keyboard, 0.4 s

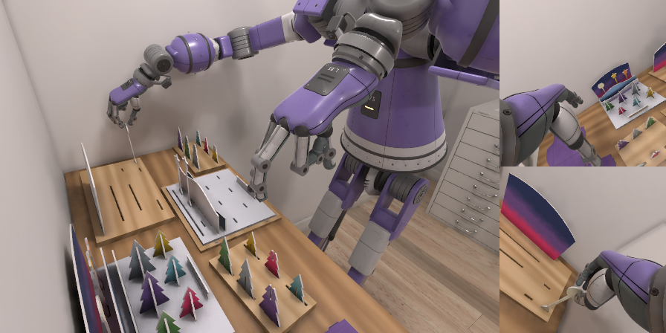R -380 373 870, -19 97 13, -84 -9 -54, 13, tips 15 33 124, 24 60 126, 6 61 125, -10 40 66. L 65 201 319, 0 100 0, 84 0 54, 96, tips 15 12 123, 23 -106 124, 6 -106 125, -10 -41 66. Base. Camera 1337, 1 52 86, 100 -3 0

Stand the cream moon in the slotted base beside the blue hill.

R> f10 x1 thumb 0 1 0 index 0 -3 0 middle 0 -3 0
